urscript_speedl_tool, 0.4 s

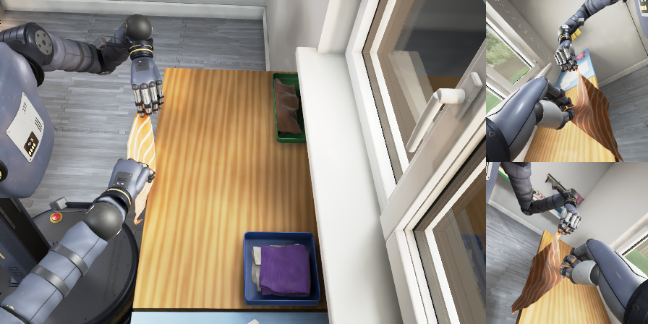R -214 878 582, 6 90 44, 13 -44 89, 0, tips 18 49 123, 21 61 125, 4 49 125, -12 52 120, -28 52 109. L -216 878 803, 9 90 -43, -19 44 88, 0, tips 15 -40 124, 21 -52 125, 4 -52 125, -12 -47 121, -27 -49 109. Base. Camera 1846, 4 80 59, 100 -5 0

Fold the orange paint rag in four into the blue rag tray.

speedl(in_tool([-0.111, 0.006, 0.029, -0.11, -0.16, 0.26]), a=5) # right
rq_move(255) # right
set_thumb([0.000, 0.000, 0.000]) # right
set_index([0.000, 0.000, 0.000]) # right
set_middle([0.000, 0.000, 0.000]) # right
set_ring([0.000, 0.000, 0.000]) # right
set_little([0.000, 0.000, 0.000]) # right
speedl(in_tool([-0.109, -0.011, 0.031, 0.14, -0.17, -0.31]), a=5) # left
rq_move(255) # left
set_thumb([0.000, 0.000, 0.000]) # left
set_index([0.000, 0.000, 0.000]) # left
set_middle([0.000, 0.000, 0.000]) # left
set_ring([0.000, 0.000, 0.000]) # left
set_little([0.000, 0.000, 0.000]) # left
set_base([0.000, 0.000, 0.000])
